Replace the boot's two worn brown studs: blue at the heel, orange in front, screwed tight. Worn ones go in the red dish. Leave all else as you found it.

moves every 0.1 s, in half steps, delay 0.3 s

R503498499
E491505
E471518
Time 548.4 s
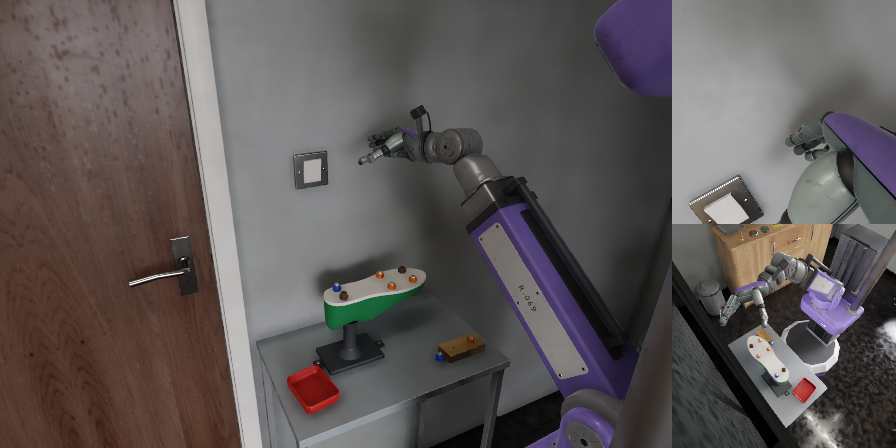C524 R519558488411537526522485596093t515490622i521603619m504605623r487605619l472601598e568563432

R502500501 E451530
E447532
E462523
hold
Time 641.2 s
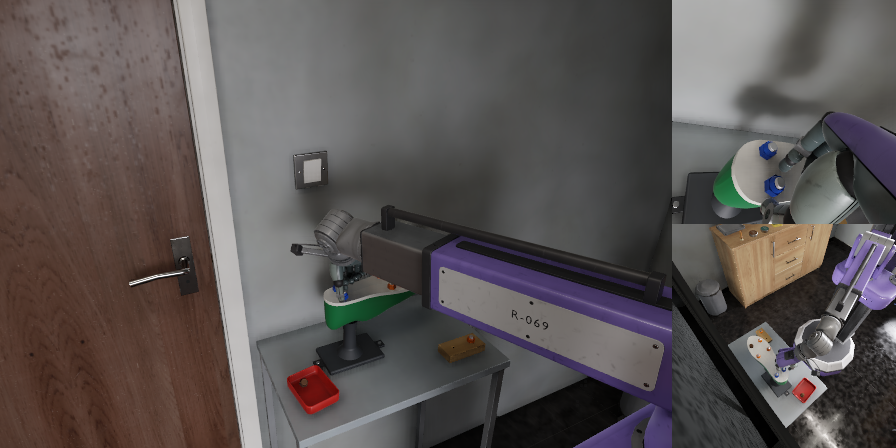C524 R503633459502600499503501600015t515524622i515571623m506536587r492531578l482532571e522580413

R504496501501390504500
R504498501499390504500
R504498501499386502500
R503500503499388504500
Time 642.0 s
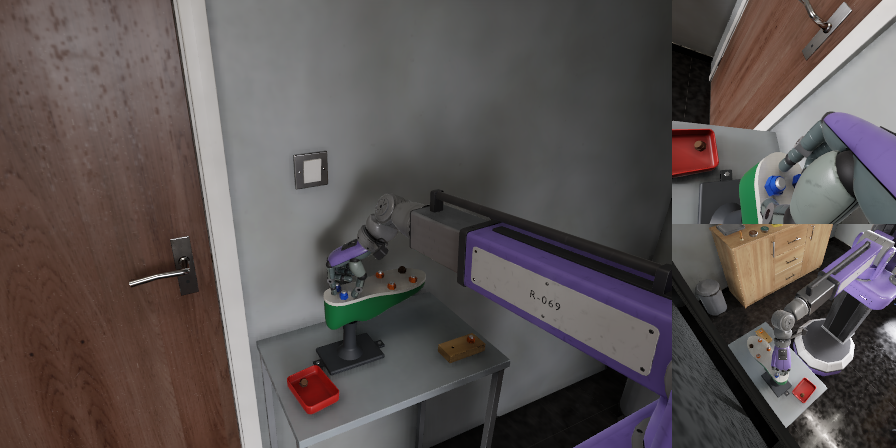C524 R503633459501600501400501506015t515524622i515571623m506536587r492531578l482532571e542581438

R504500501498464501500t500504500i501494499
Rt500505500
R502498499i500501500
Rt500504500i499506501
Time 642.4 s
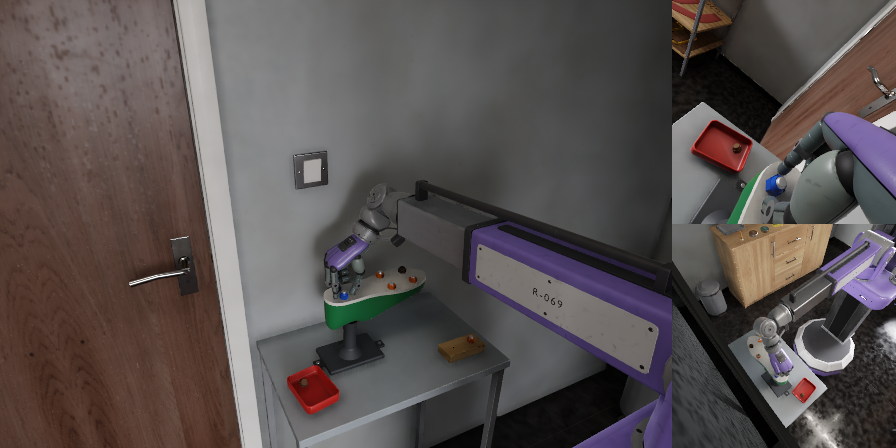C524 R503634459500600501409500458008t515527622i515564622m506536587r492531578l482532571e538582451

Rt500505500i499506501
Rt500505500
Rt500501500i500498500
Rt501506498i501491499m500499498r500500498l501500499
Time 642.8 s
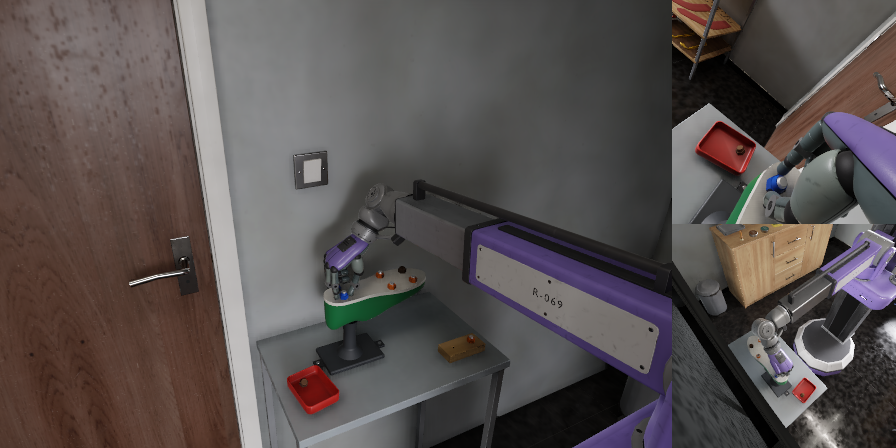C524 R503634459500600501410500457006t515532622i515569623m506536587r492531578l482532571e538582452

Rt501512495i502486497m500498496r500499496l501499497
R502498501500504500500t502516493i503484496m500498496l502499496
R502498501500518500500m500498496r500499496l502499496
R502498499500538500500m500498496r500499496l502500496
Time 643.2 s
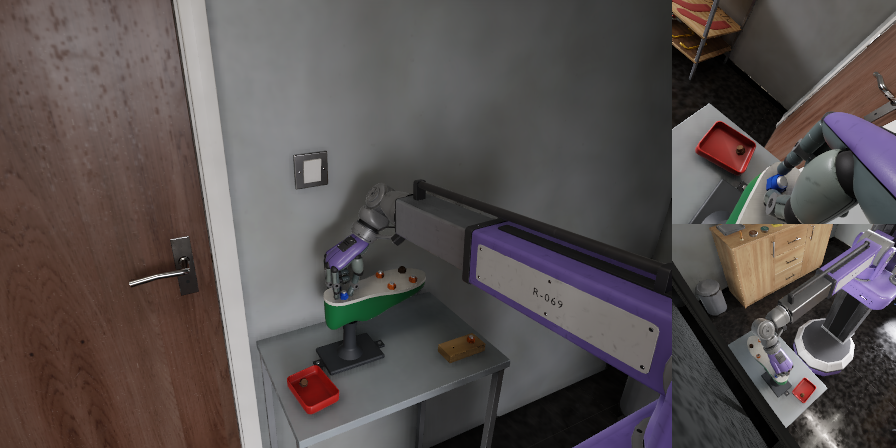C524 R503634459500600501410500457001t515534622i516563622m506536585r492531577l482532569e538582452

R501498498500570500500m500499496r500499496l501499496
R501496498500594500500t502514495m501499496r500499496l501499496
R501496498502606501500m501499496r500499496l501499496
R502498499502612501500t503515495m500499496r500499496
